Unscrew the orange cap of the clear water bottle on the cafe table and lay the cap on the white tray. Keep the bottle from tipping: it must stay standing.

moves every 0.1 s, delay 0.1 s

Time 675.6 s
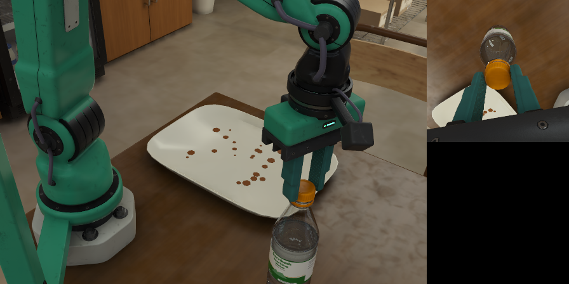C536 R527608367500600500425500434030

R499499500500465500500
R499493500
R499486500
R500480500
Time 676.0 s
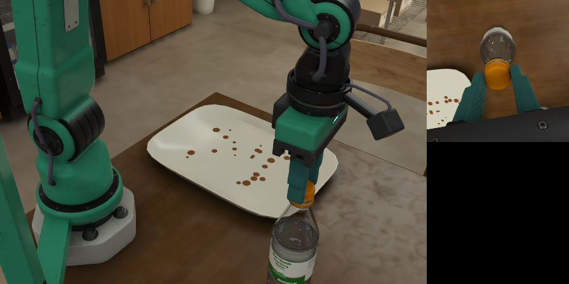C536 R526606367500600500448500415030

R500477500
R500479500
hold
hold
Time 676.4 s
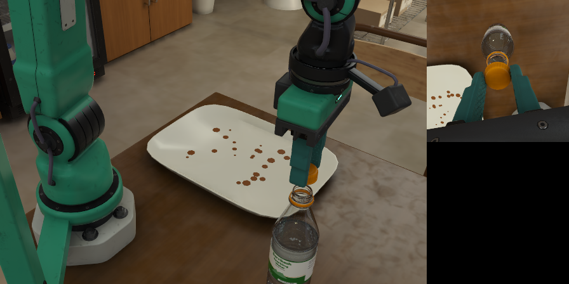C536 R526599367500600500448500415030

hold
hold
R501500513500495500500
R502501527500491500500
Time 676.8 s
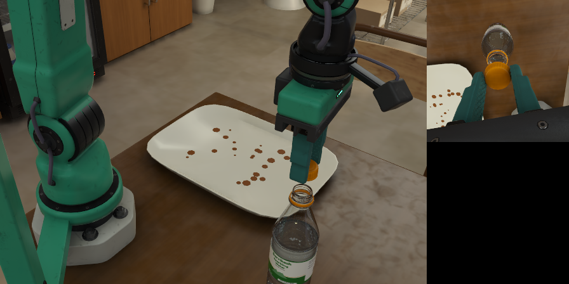C536 R526599368500600500449500414030

R504503544500486500500
R505507554500482500500
R505511560500480500500
R505514562500479500500
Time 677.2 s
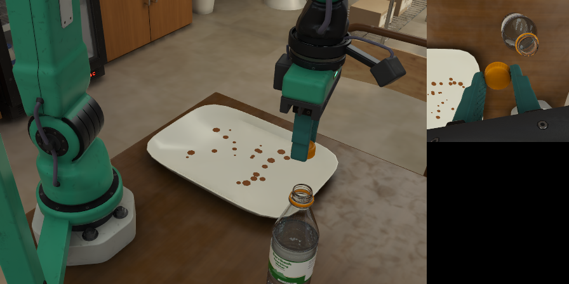C536 R528601384500600500466500406030

R505519562500480500500
R505523561500480500500
R504528558500481500500
R504532556500481500500
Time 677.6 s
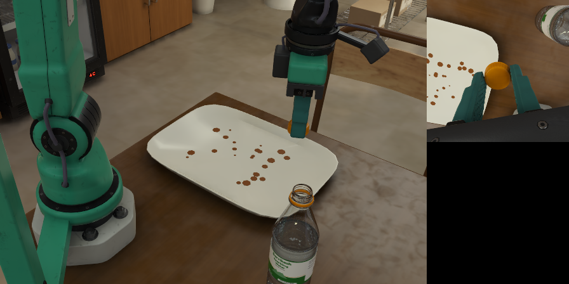C536 R530608404500600500488500401030

R504538553500483500500
R504542550500484500500
R504546545500486500500
R503550541500488500500
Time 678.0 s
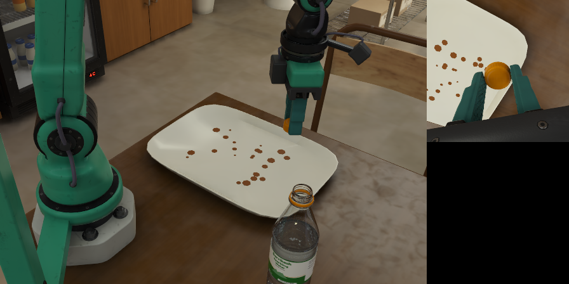C536 R531621422500600500507500400030

R503554535500490499500
R503557529500492499500
R502557522500494499500
R501553515500495500500
